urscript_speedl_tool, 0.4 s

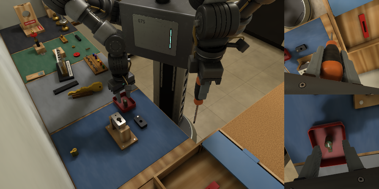R -116 721 677, 0 100 0, -79 0 -62, 40. L 147 439 431, 0 100 0, 0 0 -100, 29. Base. Camera 1689, -3 72 69, 100 4 0

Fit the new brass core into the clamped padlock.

speedl(in_tool([0.059, 0.223, -0.025, -0.03, -0.13, -1.02]), a=5) # right
rq_move(163) # right
speedl(in_tool([0.000, 0.000, 0.000, 0.00, 0.00, 0.00]), a=5) # left
rq_move(255) # left
set_base([0.000, 0.000, 0.000])
